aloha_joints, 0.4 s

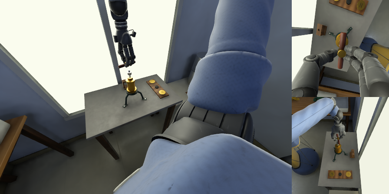R joints -19 129 33 121 -75 35 -29, 588 -418 327, 0 1 -100, -99 13 0, 15, tips 0 -18 176, 15 20 178, -15 19 178. Torso joints 549. Base. Camera 107 -68 607, 47 -52 -71, -74 -67 0
[-0.331, 2.260, 0.570, 2.108, -1.313, 0.613, -0.504, 0.10, 0.000, -0.018, 0.176, 0.015, 0.020, 0.178, -0.015, 0.019, 0.178, 0.549, 0.000, 0.000, 0.000]

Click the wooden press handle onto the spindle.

[-0.293, 2.289, 0.465, 2.140, -1.223, 0.601, -0.483, 0.00, 0.000, -0.007, 0.172, 0.015, 0.012, 0.175, -0.015, 0.010, 0.175, 0.550, 0.000, 0.000, 0.000]
